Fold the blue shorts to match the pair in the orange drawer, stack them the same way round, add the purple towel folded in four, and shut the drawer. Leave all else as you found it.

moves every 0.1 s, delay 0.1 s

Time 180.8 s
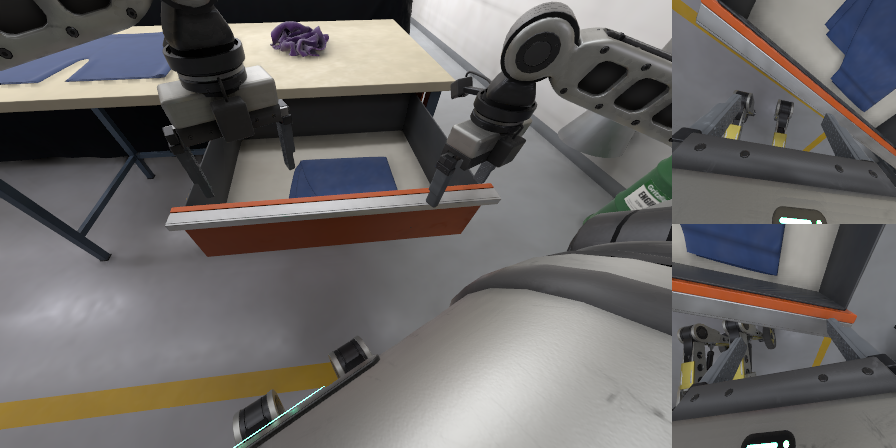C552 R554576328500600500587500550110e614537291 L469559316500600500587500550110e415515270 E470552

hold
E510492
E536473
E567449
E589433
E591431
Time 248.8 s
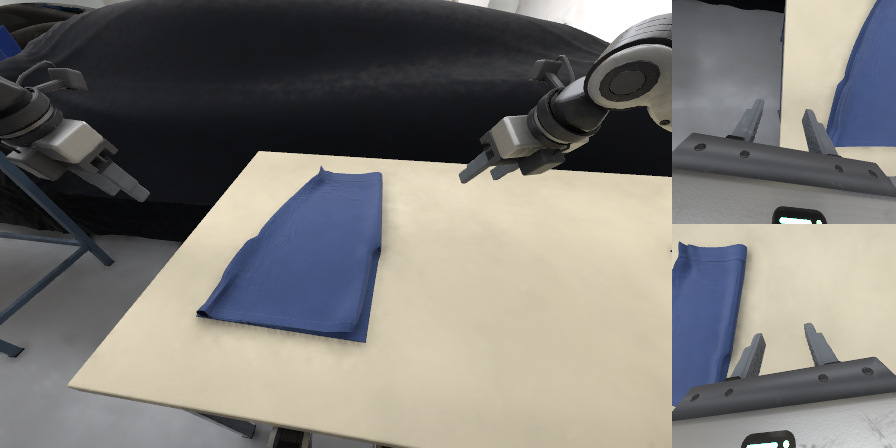C543 R563559344488586550598501521054e619529265 L415560334511595530595499469053e373532257 E506543

R483502521503498501500 L540501535505504497500
R483503521503497501500 L540501534506504497503
R482503521503497501500 L540502534506504497500
R482503521503498501500 L539503534506505497500e521504532
R482504522503498501500e486499516 L539503535507505497500e521502529
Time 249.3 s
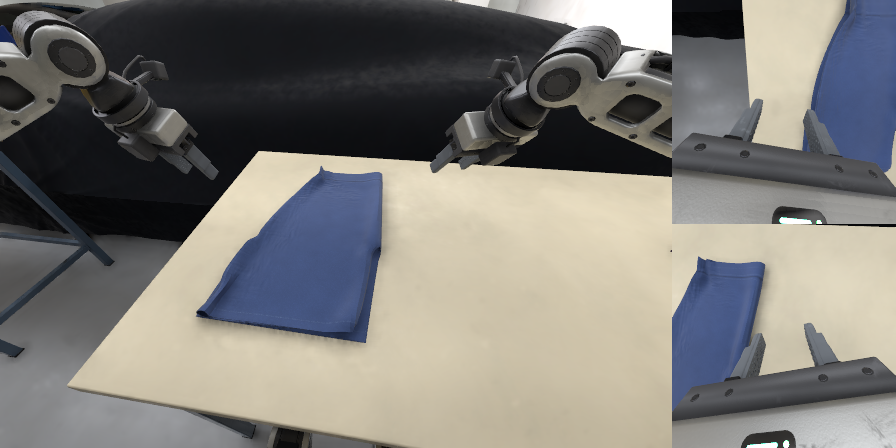C543 R553560356484583554597502525054e612530275 L436561352519591538592497462056e382536277 E506543

R482504523503497501500e485500515 L539502535507505496500e523505527
R482503524503497502500 L539503534507505496500e525507526
R482506525503497502500 L539505534507505496500e526506525
R482507526503497502500 L539505535507505497500
R482508527503497502500 L538505535506505497500
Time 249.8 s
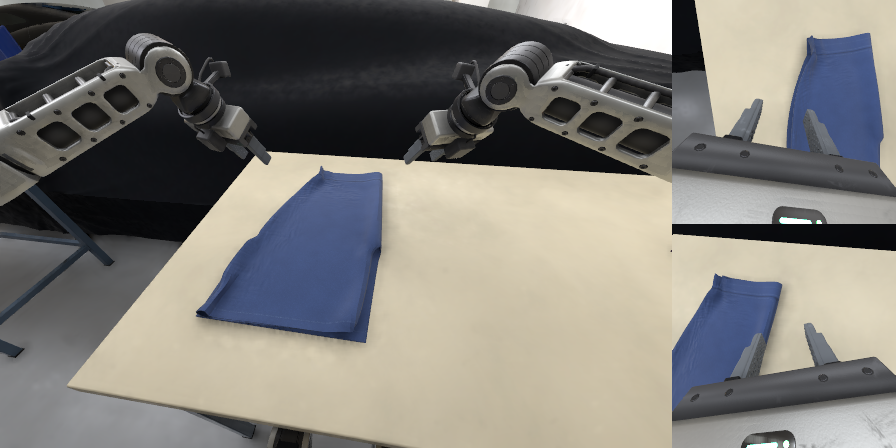C543 R544562369479580557595503530054e603531283 L458563371529584546588496453056e395538293 E506543

R483508528503498502500 L538508534505505496500
R483511528502498501500 L537512534504504496500
R482515529502498501500 L536514534503504497500
R482517530502498502500 L535517533503504497500
R483520530502498502500e468508515 L534521532504504497500
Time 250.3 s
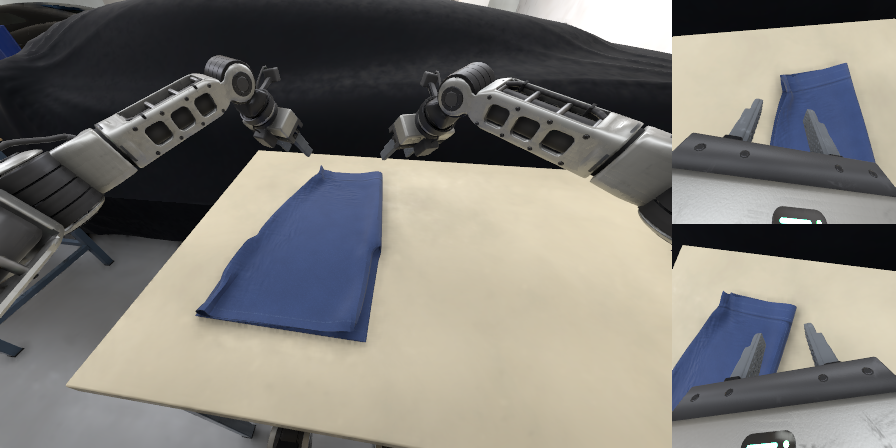C543 R534569384474577559594505535054e590535292 L479568390538579549583494445056e415541305 E506543

R484522530502498502500e466507513 L531523530504504497500
R488520525502498502500 L523520523503504497500
R492516518 L514515515502503498500
R496508510501500501500 L506508508
L501503503501500499500
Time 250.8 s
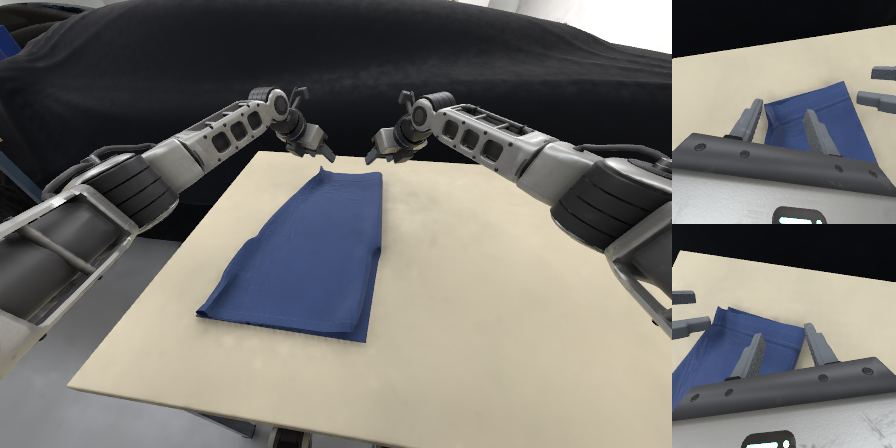C543 R527579397470575559592507538054e573540298 L492579402544575549579493439056e435545310 E506543

hold
hold
R500505500500500500503 L500504500
R500510499500500500504 L500509500
R499515499 L501515500
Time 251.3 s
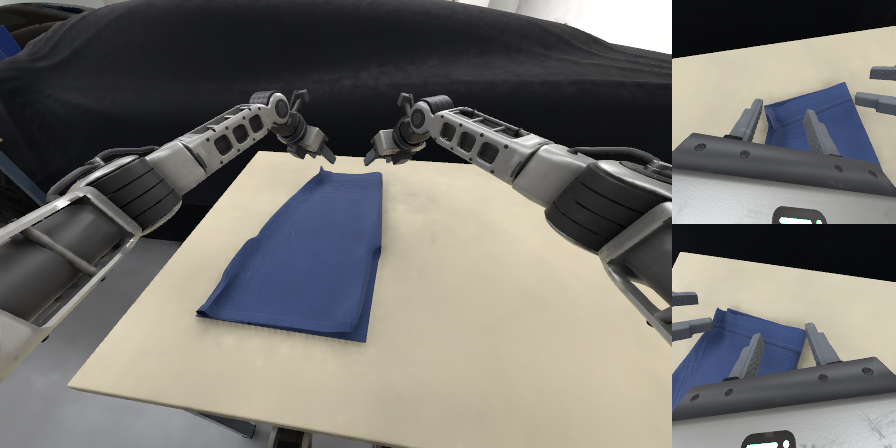C543 R527581398470574560592507538058e572541298 L491580402545574550579493439056e435546310 E506543

R499517499 L501518499
R499519499 L500519499
R500520499500500500503 L499519500
R500520500 L500519500
R499519499 L500519499
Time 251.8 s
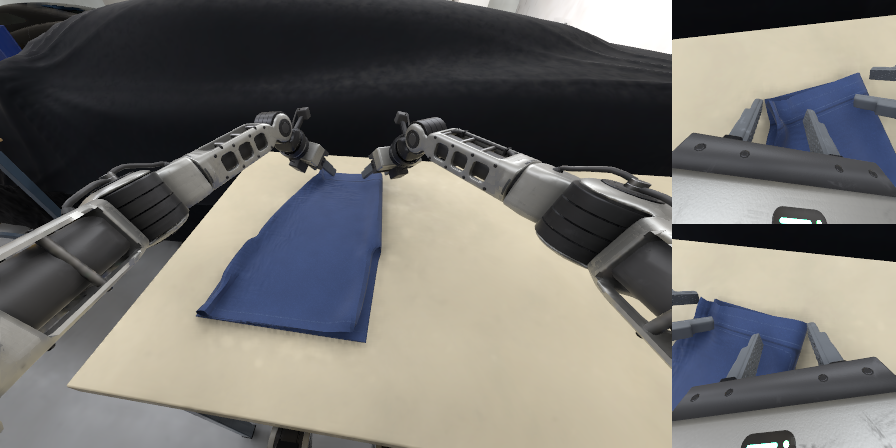C543 R527590397470574560592507538061e572545298 L492590402545574550579493439056e436550309 E506543

R499514499 L500515499
R499510499 L500510500
R500506500 L500506500
hold
hold
